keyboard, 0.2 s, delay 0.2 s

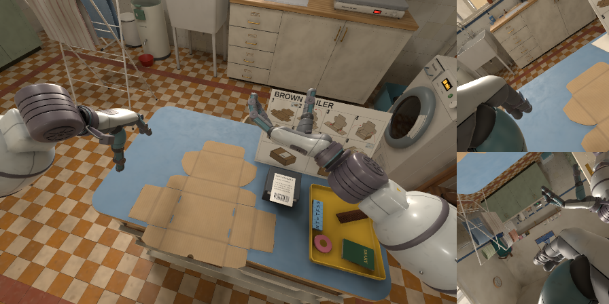R 156 336 440, -8 -34 94, -98 22 -1, 119, tips 21 -14 152, 30 130 154, 6 130 154. L -259 497 396, 0 100 0, -28 0 -96, 119, tips 22 14 152, 30 -130 154, 6 -130 154. Base. Camera 730, 4 79 61, 100 -5 0

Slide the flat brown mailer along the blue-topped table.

R> d11 f24 w1 k11 e3 j7
